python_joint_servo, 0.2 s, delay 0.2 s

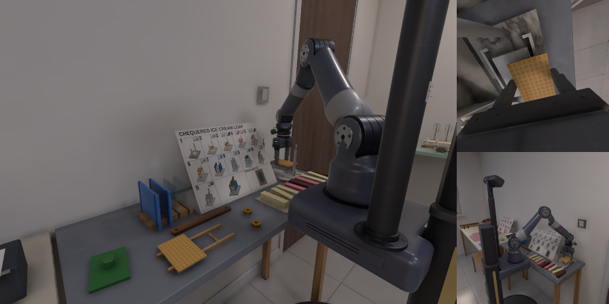R joints 26 51 79 0 50 -32, 509 -220 67, -1 0 -100, 9 -100 -1, 74. Torso joints 526. Base. Camera -186 622 385, 78 -57 -25, -59 -81 0
arm.servo_j([0.456, 0.897, 1.384, 0.001, 0.870, -0.551])
arm.gripper.move(0.074)
torso.move(0.526)
base.move(0.000, 0.000, 0.000)

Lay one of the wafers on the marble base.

arm.servo_j([0.453, 0.894, 1.390, 0.001, 0.866, -0.548])
arm.gripper.move(0.073)
